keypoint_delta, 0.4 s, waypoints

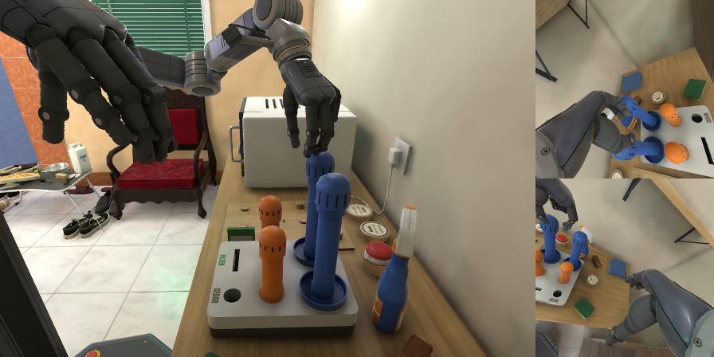R -146 75 249, 0 100 0, 97 0 -25, 96, tips 15 -12 123, 21 106 124, 4 106 125, -13 107 122, -28 104 102. L 61 158 472, 1 100 0, -48 1 88, 32, tips 15 -24 124, 24 -71 125, 6 -71 125, -10 -40 66, -22 -39 59. Base. Camera 488, 0 43 90, 100 0 0

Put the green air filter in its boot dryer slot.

R500500499500501500500501500t500500500r500500500 L443557562508499495488500502t501493498i500506499m500505499r500500499l501500499 B500500500
